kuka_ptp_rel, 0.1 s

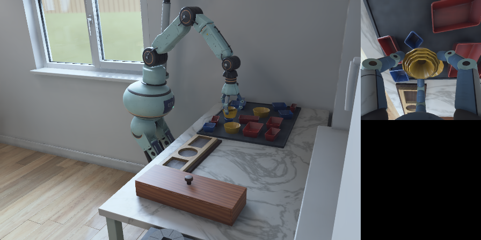R joints 16 37 93 3 43 15, 508 -147 108, 0 0 -100, 84 -54 0, 73, tips 0 -45 146, 38 22 146, -39 22 146. Torso joints 282. Base. Camera 994 -1751 700, -41 84 -36, 90 43 -4

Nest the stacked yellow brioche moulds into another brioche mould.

PTP_REL {A1 1.24, A2 1.60, A3 -2.86, A4 0.51, A5 1.26, A6 -2.00}
GRIP(58.2)
